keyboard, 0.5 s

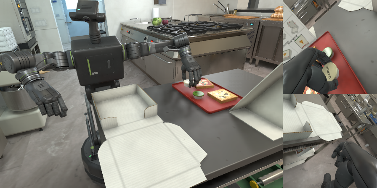R -318 339 520, 3 100 -6, 84 -6 -54, 27, tips 16 18 106, 16 76 107, 6 44 74, -10 40 66, -22 39 60. L 220 382 845, 0 100 0, -34 0 94, 41, tips 15 -20 124, 21 -75 125, 4 -76 125, -12 -70 121, -27 -72 109. Base. Camera 1279, -3 46 89, 100 6 0

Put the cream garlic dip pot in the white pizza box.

L> a4 r14 s3 x15
